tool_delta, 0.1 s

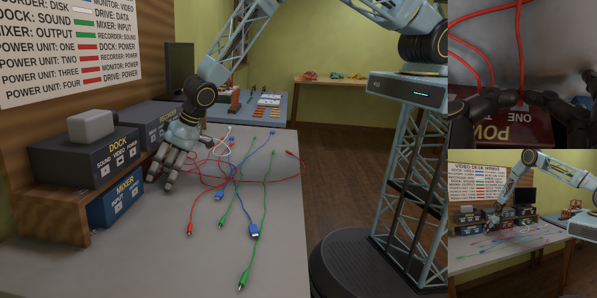R -170 387 826, -38 92 4, -13 -1 -99, 5, tips 0 -18 158, 30 94 176, 0 10 162, -30 94 176. Camera 421, 1 35 94, 100 -2 0

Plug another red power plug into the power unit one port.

R499500500500500500502t500499500i500500500m500501500r500500500
